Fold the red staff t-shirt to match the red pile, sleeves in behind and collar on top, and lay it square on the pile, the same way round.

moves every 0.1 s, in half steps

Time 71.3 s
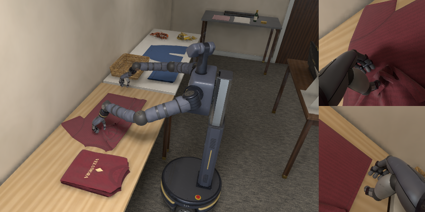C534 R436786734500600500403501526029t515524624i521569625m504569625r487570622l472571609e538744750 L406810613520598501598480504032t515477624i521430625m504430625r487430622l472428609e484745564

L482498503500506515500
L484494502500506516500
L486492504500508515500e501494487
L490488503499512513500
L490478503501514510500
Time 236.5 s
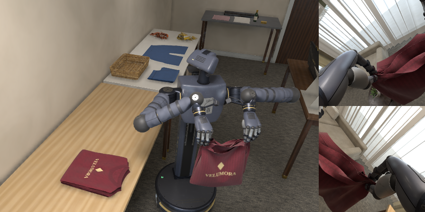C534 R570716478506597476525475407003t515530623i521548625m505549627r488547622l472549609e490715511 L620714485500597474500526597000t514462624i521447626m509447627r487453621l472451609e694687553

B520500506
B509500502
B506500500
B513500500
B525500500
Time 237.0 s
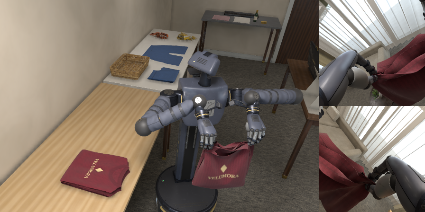C534 R572715473507597475526474407003t515530623i521548625m505549627r488547622l472549609e492715502 L622712480500596473499527596000t514462624i521448626m509447627r487453621l472451609e696687547

B535500500
B544500500
B551500500
B557500500
B561500500
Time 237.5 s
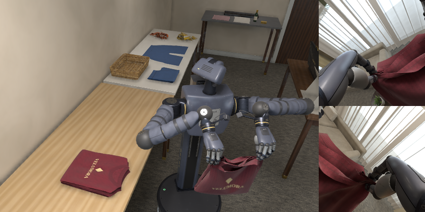C534 R576716447507597475526474407003t515530623i521548625m505549627r488547622l472549609e496715477 L626713454500597474499526596000t514462624i521448626m509447627r487453621l472451609e699687522

B564500500
B565500500
B565500500
B563500500
B559500500
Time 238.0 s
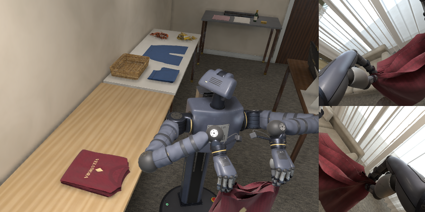C534 R582716410507597475526475407003t515530623i521548625m505549627r488547622l472549609e501715442 L631713418500597474499526597000t514462624i521448626m509447627r487453621l472451609e705687486

B553500500
B546500500
B538500500
B529500500
B520500500
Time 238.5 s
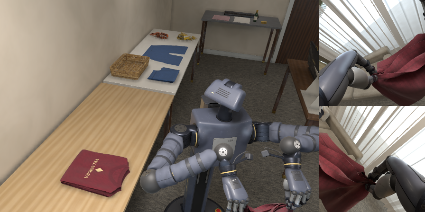C534 R585716386507597476526475407003t515530623i521548625m505549627r488547622l472549609e505715418 L635714394500597474499526597000t514462624i521448626m509447627r487453621l472451609e708687463

B510500500
B502500499
B500500494
B501500488
B502500481
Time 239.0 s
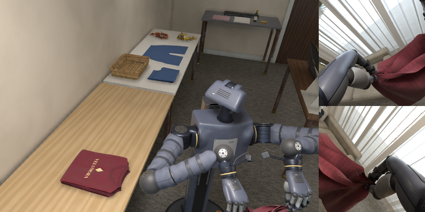C534 R584715385506597475525474407003t515530623i521548625m505549627r488547622l472549609e503715417 L633713392499596474500526596000t514462624i521447626m509447627r487453621l472451609e708687458

B503500476
B504500470
B505500465
R497498503 L497498503 B505500460
B505500456
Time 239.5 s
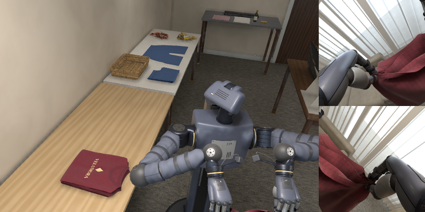C534 R568716384503597475513474404003t515530623i521548625m505549627r488547622l472549609e492715426 L617713385496597474512526596000t515462624i521447626m509447627r487453621l472451609e700687442

B506500451
B507500446
B508500441
L498500501 B508500437
B508500433
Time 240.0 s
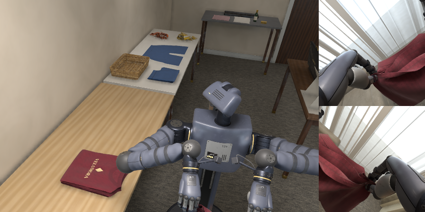C534 R540716388498597474493474404003t514531623i521548625m505549627r488547622l472549609e475715446 L589713378491597476532526591000t515462624i521447626m509447627r487453621l472451609e681687416

B509500430
R499498502 L499498502500502500500 B510500427
B510500424
R498500501 B510500422
B510500420
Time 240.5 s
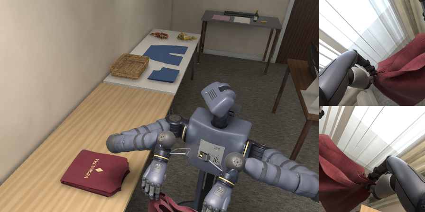C534 R506716403491597476466474410003t514531623i521548625m505549627r488547622l472549609e459715476 L550713379484597479557526578000t515462624i521447626m509447627r487453621l472451609e650687390

B510499417
B511499415
B511499416
B511499416
B511499415
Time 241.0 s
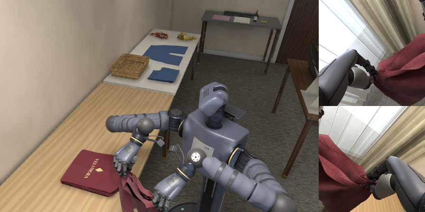C534 R477716427484597480442474423003t513531623i521548625m505549627r488547622l472549609e453715514 L512713392479597485577526559000t515462624i521447626m509447627r487453621l472451609e606687372

B511499415
B511499416
B510499418
B510499420
B510499422
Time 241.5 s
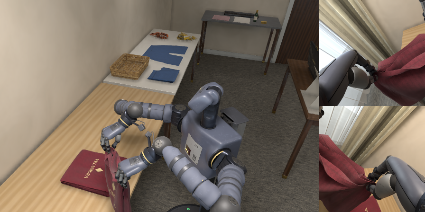C534 R452716465478597486419474448003t513531623i521548625m505550627r488547622l472549609e459715552 L473713420475597493592526528000t516462624i521447626m509447627r487453621l472451609e560687369

B510499424
B510499427
B509499431
B508499435
B508500438
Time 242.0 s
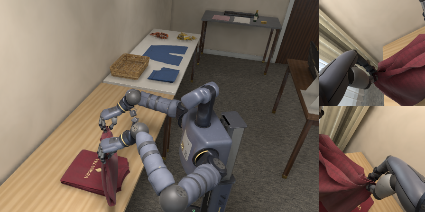C534 R444716497476597492408474470003t512531623i521547625m505550627r488547622l472549609e474715582 L453713448474597499597526504000t516462624i521447626m509447627r487453621l472451609e520687378

R504498499 B508500442
B507500446
L499500498 B506500450
B506500455
B505500461
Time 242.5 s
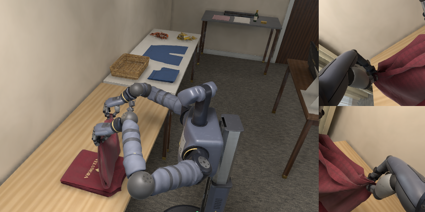C534 R444716527474597498404474492003t512531623i521547625m505550627r488547622l472549609e490715600 L441713477475597505595526482000t516462624i521447626m509447627r487453621l472451609e494687391

R501498498 B504500466
B504500471
B503500477
R499500498 L501500498 B502500483
L501500496 B502500488
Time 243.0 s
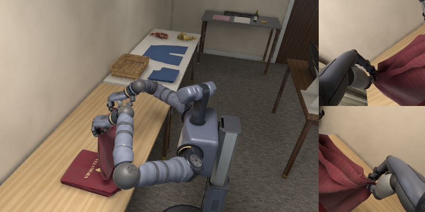C534 R445716540474597501403474502002t511531623i521547625m505550627r488547622l472549609e499715608 L438713491475597508593526472000t516462624i521447626m509447627r487453621l472451609e482687400

B501500494
hold
hold
L502498499
hold
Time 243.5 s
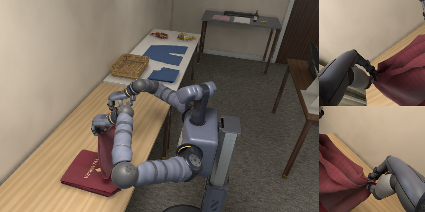C534 R446716541474597501403474503002t511531623i521547625m505550627r488547622l472549609e500715609 L438713492475597508592526471000t516462624i521447626m509447627r487453621l472451609e480687401

hold
hold
R488500501 L488500501
R476500502 L476500502
R468500503 L468502503
R464502504501502502500 L462502504501502502500
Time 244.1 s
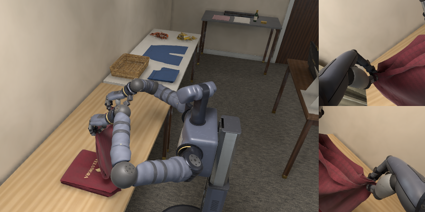C534 R441716542474597501403474503002t511531623i521547625m505550627r488547622l472549609e499715608 L433713492475597508592526472000t516462624i521447626m509447627r487453621l472451609e479688402

R462502504 L460502505
R460500505 L458500505
R456502506499502502500 L456502506
R454504506 L452504507501500502500
R452504505 L448504508501502502500e491504513
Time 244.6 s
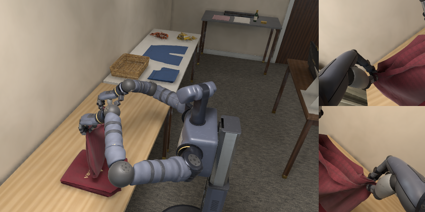C534 R429717543473596501404473504002t511531623i521547625m505550627r488547622l472549609e497717605 L421714494474596508592527471000t516462624i521447626m509447627r487453621l472451609e476690405

R450504505501502502500 L448504506501502502500e492502515
R450504505 L447504504
R450506505 L446506506501500502500
R448508508501502502500 L444506507501502504500
R446508508 L444506509
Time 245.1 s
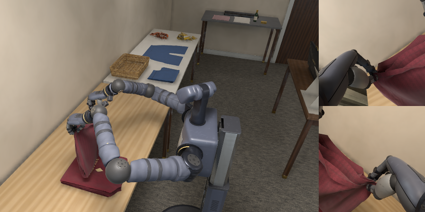C534 R415718545472596502404472505002t511531623i521547625m505550627r488547622l472549609e493717601 L405716496473596509591528469000t516462624i521447626m509447627r487453621l472451609e473693411

R446506506499502502500e489498482 L446508506
R448506506e489494482 L446508506
R450508507501502502500 L446510508501500502500
R450512507501502504500 L448512508501502502500
R450516507 L450514507501502502500e489508528
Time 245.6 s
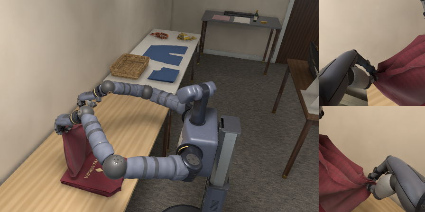C534 R400721547471596502405471507002t511531623i521547625m505550627r488547622l472549609e490717595 L390719498473596509590529469000t516462624i521447626m509447627r487453621l472451609e468696419

R452516507 L450516507
R456516506 L452516507
R458516505 L456518506501500502500
R460518507501502502500 L458518505
R462518506 L460516507501502502500
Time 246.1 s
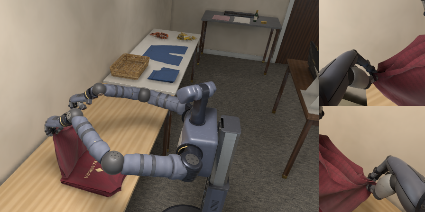C534 R387726548470595503405470507002t511531623i521547625m505550627r488547622l472549609e486718588 L376724499472596510590530468000t516462624i521447626m509447627r487453621l472451609e465699428

R464516506 L464516506
R468516505 L468514505501500502500
R474514503 L472514505
R478512504501502502500 L476512504501500502500
R488506503 L486506502
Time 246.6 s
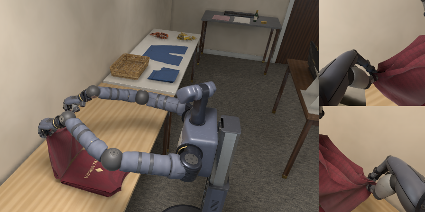C534 R378731549470595503405470508002t511531623i521547625m505550627r488547622l472549609e484719582 L368728501471595510590530468000t516462624i521447626m509447627r487453621l472451609e463703436

hold
hold
hold
hold
hold
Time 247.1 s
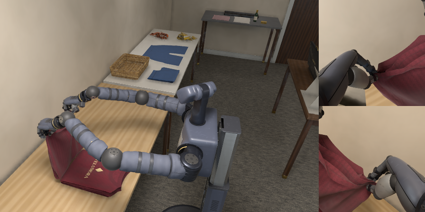C534 R378731550469595503405469508002t511531623i521547625m505550627r488547622l472549609e484719582 L367728501471595510590531468000t516462624i521447626m509447627r487453621l472451609e463704436

R501498502
hold
hold
hold
hold
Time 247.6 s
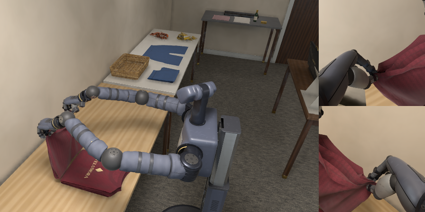C534 R378731550469595503405469508002t511531623i521547625m505550627r488547622l472549609e484719582 L367728501471595510590531468000t516462624i521447626m509447627r487453621l472451609e463704436

hold
hold
R504504499 L502504499
R503508497498500501500 L503510497
R503512497 L505512496
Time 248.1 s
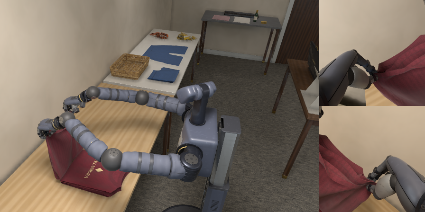C534 R378732550469595503405469508002t511531623i521547625m505550627r488547622l472549609e484720582 L367729501471595510590531468000t516462624i521447626m509447627r487453621l472451609e463704435

R505514495 L506512498501502502500
R507514494501500502500 L507514496e502500483
R509514495 L509514495
R511516495 L511514495
R513516494 L512518497502500501500
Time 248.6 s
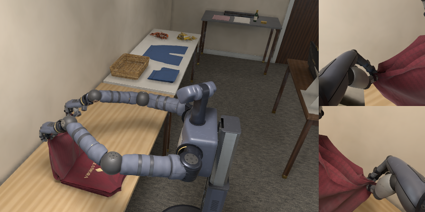C534 R380736548468595503406468508002t511531623i521547625m505550627r488547622l472549609e485723585 L369734500470595511589532467000t516462624i521447626m509447627r487453621l472451609e463705431

R514516496499500502500e509512518 L514516496
R515516496e510510520 L515516496501500502500
R520516497501500502500 L519516495501500504500
R524516496501500504500 L526516495
R527516493501500504500 L527516493501500504500
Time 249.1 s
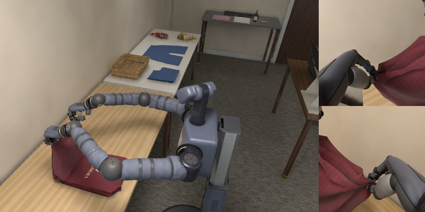C534 R385741547465594502407465508002t511531623i521547625m505550627r488547622l472549609e488727590 L374738499467594512588535468000t516462624i521447626m509447627r487453621l472451609e464707424

R529518492501500504500 L529518492
R529520492499500504500 L529520494501502504500
R529522494499500504500 L529520494501502504500e507508471
R529522494501500504500 L529522494503500503500e509508471
R531524494501500504500 L529524494504500505500e507514473
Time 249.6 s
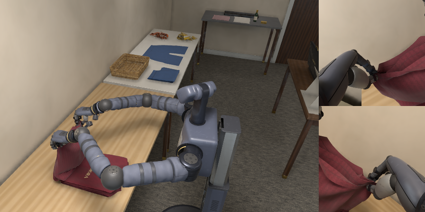C534 R392746545461592503408461508002t511531623i521547625m505550627r488547622l472549609e492733596 L382744497464592514587539469000t516462624i521447626m509447627r487453621l472451609e467710416

R531526494499500504500 L531528494502500506500e509516473
R531528494500500506500 L531526494502500506500
R531528494502500506500 L531528494501502504500
R531528494501500504500 L531528494501502504500
R531528494501500504500 L531528492502500506500
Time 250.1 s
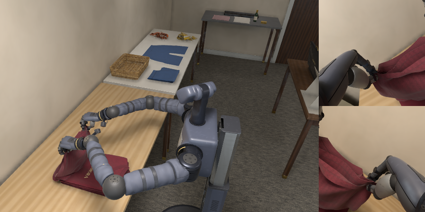C534 R401754544456590503410456508002t511531623i521547625m505550627r488547622l472549609e496740600 L390752495459590515584544468000t516461624i521447626m509447627r487453621l472451609e469715408

R531528494500500506500 L531530492504500505500
R531528494500500506500e518518514 L531528494504500505500
R532528495502502506500 L529526494502500506500
R531526494502502506500 L530526496502500506500
R529528494502500506500 L529528494502500506500
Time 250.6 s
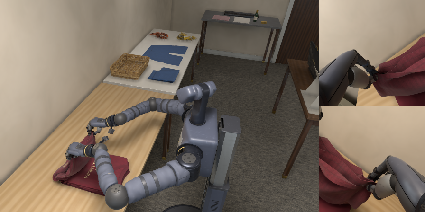C534 R410762542451587504413451508002t511531623i521547625m505550627r488547622l472549609e501746604 L398759493454587517582549470000t516461624i521447626m509447627r487453621l472451609e472722403

R529526494500500506500 L529528492502500506500
R529524492500500506500 L527526493504500505500
R527524493502500506500 L528526495504502505500e509518489
R526524495501500504500 L528526495502500506500
R526522497501500504500 L525524493501500504500
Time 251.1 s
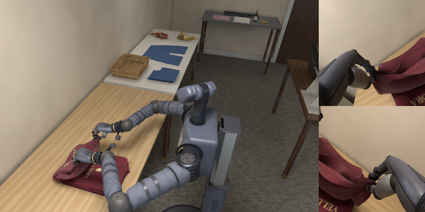C534 R417769540446584505416446508002t511531623i521547625m505550627r488547622l472549609e506752606 L406767492449584519579555471000t516461624i521447626m509447627r487453621l472451609e475728399

R524522496500500506500 L524522496501500504500
R523520494500500506500e512512505 L522520496502500506500
R521520494501500504500 L521520494
R520518497501500504500 L519520495501500504500
R520516497501500504500 L520518497501500504500
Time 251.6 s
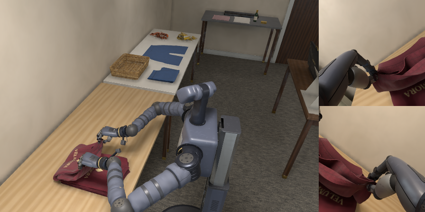C534 R423774539442581505419442507002t511532623i521547625m505550627r488547622l472549609e510756607 L412772490445581520576558472000t516461624i521447626m509447627r487453621l472451609e478734396

R518514497 L518516497503500503500
R514512498499500502500 L514512496
R508508498 L510508497501502502500
hold
L500500500500500500500
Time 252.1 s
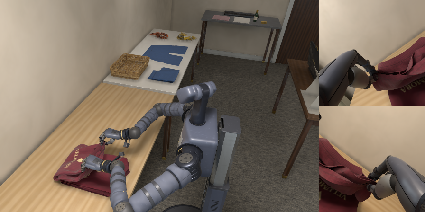C534 R426777539440580505420440508002t511532623i521547625m505550627r488547622l472549609e512758607 L415775490444580521575560472000t516461624i521447626m509447627r487453621l472451609e479737395

hold
L500500500
R502500499
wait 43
R506502500501500502500 L506502498
R510504499 L510504497501500502500
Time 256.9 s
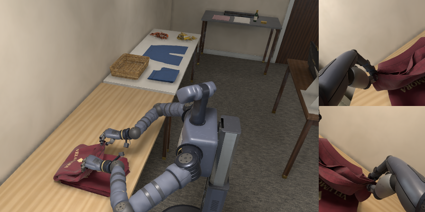C534 R426777539440580505421440507002t511532623i521547625m505550627r488547622l472549609e512758607 L415776490444580521575560472000t516461624i521447626m509447627r487453621l472451609e480737395

R514506498501502504500 L514506496501500504500
R516506498 L516506498501500504500e503502497
R517506495501500504500 L518508497501500504500
R518506497501500504500 L517508495501500504500
R520510499501500504500 L519510495501500504500
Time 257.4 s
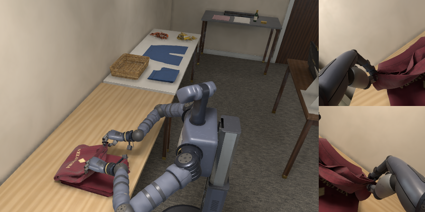C534 R431779538437578506423437507002t511532623i521547625m505550627r488547622l472549609e514761607 L419778489441578522573563473000t516461624i521447626m509447627r487453621l472451609e481739393

R522510496499500504500 L520512497503500503500
R522512496499500504500 L519514495503500503500
R520512497501500504500 L519514495501500504500
R520512497502502506500e506506500 L519514495502500506500
R522514496 L520514497
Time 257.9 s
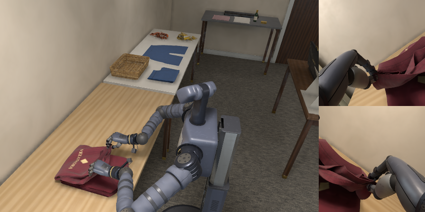C534 R436782537434575507426433508002t511532623i521548625m505550627r488547622l472549609e518764608 L425781488438575523570566474000t516461624i521447626m509447627r487453621l472451609e484743392

R522514496501500504500 L520514497501500504500
R520514497501500504500 L520514497502500506500
R520516497501500504500 L520516497
R519516495499500504500 L519516495501500504500
R518516497499500504500 L517516495501500504500e506508498
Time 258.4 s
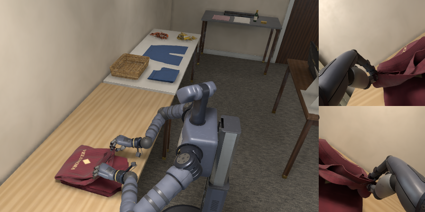C534 R442786536431572507429430507002t511532623i521548625m505550627r488547622l472549609e521767608 L430785486435572524567569475000t516461624i521447626m509447627r487453621l472451609e487747391

R516516498501500504500 L515516496501500504500e504508499
R514516498501500504500 L514516498503500503500e506510498
R514516496501500504500 L514518496501500504500
R514514496 L514514496
R514512496499500502500 L512514499501500502500
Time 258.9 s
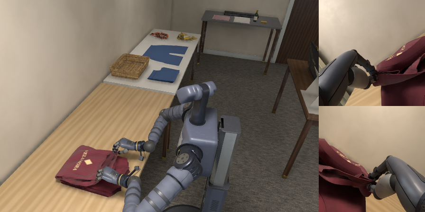C534 R445791536428569508431428507002t511532623i521548625m505550627r488547622l472549609e524770607 L434790486433570525565572476000t516461624i521447626m509447627r487453621l472451609e488749390

R512510497 L510512499
R508510498501500502500 L508510498501502502500
R504506499
hold
L500500500
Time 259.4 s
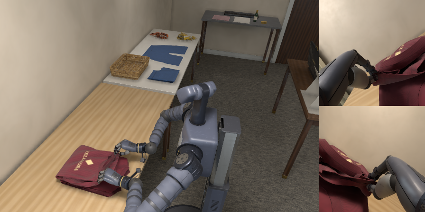C534 R447793535427568508432427507002t511532623i521548625m505551627r488547622l472549609e525771607 L435792485432569526564573475000t516461624i521447626m509447627r487453621l472451609e489751390

hold
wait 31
R504500499501500502500 L506500498502498501500
R508502500501498502500 L512502499
R510506499 L514504498501498502500
R512506499499496502500 L516504498501496502500
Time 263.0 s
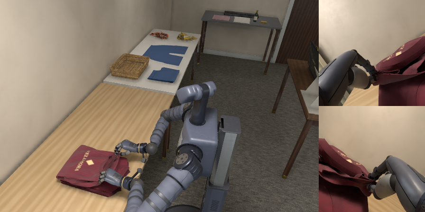C534 R448793535427568507433426506002t511532623i521548625m505551627r488547622l472549609e526772607 L437792485431568525564574477000t516461624i521447626m509447627r487453621l472451609e490752390

R512506497 L518506497501496502500
R510508499501496502500 L516508498501496502500
R510510499501496504500 L516510498501496504500
R510510499501496504500 L514510498
R510512499 L512512499501498504500
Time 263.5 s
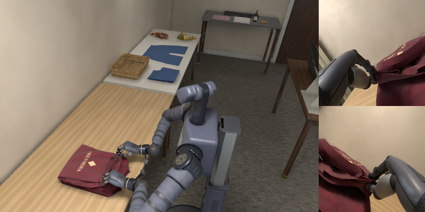C534 R451796534424565504435424503002t511532623i521548625m505551627r488547622l472549609e529772608 L441795484428566524562575480000t516461624i521447626m509447627r487453621l472451609e492756391

R508512500499498504500e501500502 L512514499501498504500
R506512498 L512514499501498504500e498508507
R504512499501500504500 L510514497501500504500
R506512498 L506514498501500504500
R506512500499500502500 L506516498
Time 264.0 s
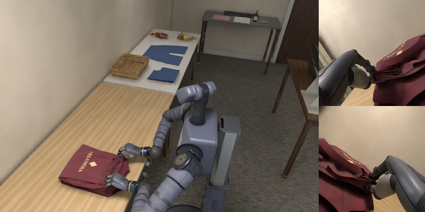C534 R453799534422563504437422503002t511532623i521548625m505551627r488547622l472549609e530773608 L444798484426563523560578481000t516461624i521447626m509447627r487453621l472451609e492758392

R504510501499500502500 L506514500501500502500
R502508499501500502500 L502512501501500504500
R502504499
R500502500
hold
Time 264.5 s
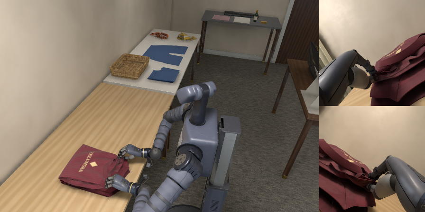C534 R453801534421561504439421503002t512532623i521548625m505551627r488547622l472549609e530774608 L444801484424561524558579482000t516461624i521447626m509447627r487453621l472451609e493760393

hold
hold
hold
hold
hold
hold
hold
hold
hold
L502500499
hold
hold
L500500500
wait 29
R502502499500498500500t506528489i498483492m500488493r500501500l500501501 Lt503469485i499518492m496513493r500499501l500499500
Rt505516495i499497498m499500497r499507500l499507501 L502500499t501485493i500507496m495502497r499491501l498492501
Rt504500500i500512500m499509497r499516500l499514501 L502500499499500498500t500505499i501490500m497491498r499484501l499484501
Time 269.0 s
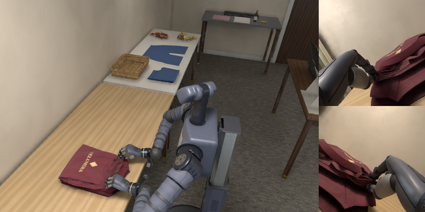C534 R453801534421561503439421502004t512533623i521551626m505554627r487551622l472553610e531774608 L445801484425561524559579482000t515460623i520445626m505445627r487448622l471447610e493760393

Rt503493502i500518501m499516499r500517500l500522500 Lt500514501i501487500m499489499r500482500l500483500
Rt503490502i500517500m499515498l501515499 Lt500517501i501484499m499487498r501489500
Rt501491502i500512500m500510500r501508499l501508499 Lt499512501i500491499m499491499r501492499l501493499
Rt501497500i500504499m500503499 L502500499t500504500i500497499m499496499l501496500
R502500499 Li500501500
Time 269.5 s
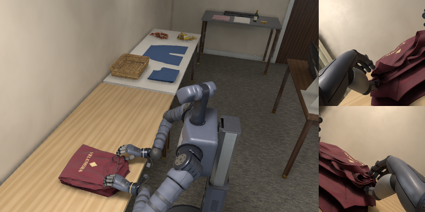C534 R453801534421562503438421502030t515525624i521569625m504569625r488568621l472571609e531774608 L445801484425562523559579482030t515476624i521431625m504431625r488431621l472430609e493760393

R506502498t500501500i500499500m500499500 L506502498t500499500
R510502497 L508502498
R510502499t500501500i500501500m500501500r500498500l500498500 L510502497
R512502499499500498500t500506499i500498500m500499500r500496500l500495500 L510502497499500498500
R512500497499500496500t500507499i500497500 L511502495499500496500
